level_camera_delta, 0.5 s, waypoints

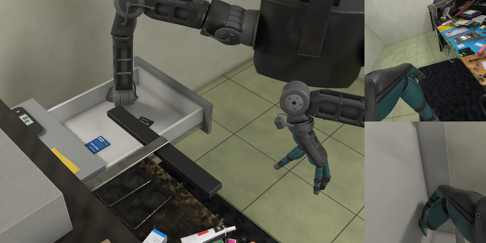R -239 1070 1336, 34 74 58, -86 0 50, 10, tips 15 29 125, 15 64 125, 6 43 75, -10 40 66. L 308 835 726, -26 96 -6, -82 -19 53, 96, tips 15 12 123, 21 -106 124, 4 -106 125, -13 -107 122. Base. Camera 1084, 0 66 75, 100 0 0

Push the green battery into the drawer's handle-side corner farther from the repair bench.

R542500546501500500499t501499500i500500500m500500499r500500500 L500500500 B500500500
